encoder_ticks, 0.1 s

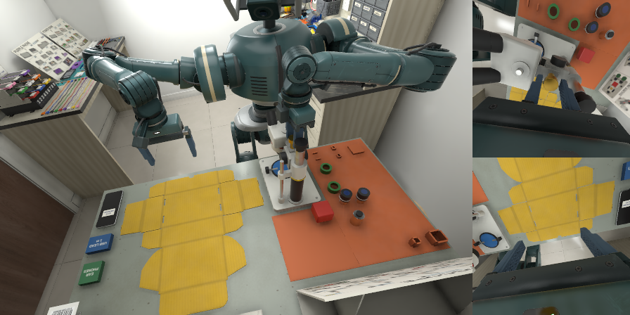R joints 1 109 15 123 -65 92 -144, 320 -358 246, 0 0 -100, 0 -100 0, 110. L joints 99 12 -77 106 -78 102 -167, 340 -18 236, 1 0 -100, 99 11 1, 34. Torso joints 404. Base. Camera 775 -187 667, -69 0 -73, 15 98 -14
2058,3287,2223,3451,1304,3100,412,110,3171,2186,1175,3260,1162,3206,147,34,404,0,0,2048

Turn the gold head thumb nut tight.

2058,3287,2223,3451,1304,3101,412,110,3173,2186,1174,3260,1162,3206,150,41,404,0,0,2048
